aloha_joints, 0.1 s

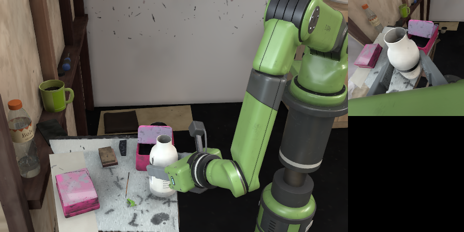R joints -51 63 102 133 -79 6, 380 150 74, 54 -70 -47, -80 -60 0, 60. Camera 399 790 608, -5 -84 -54, -100 4 3
[-0.893, 1.095, 1.775, 2.328, -1.378, 0.107, 0.58]

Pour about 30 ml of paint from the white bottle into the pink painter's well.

[-0.893, 1.095, 1.774, 2.330, -1.377, 0.106, 0.55]
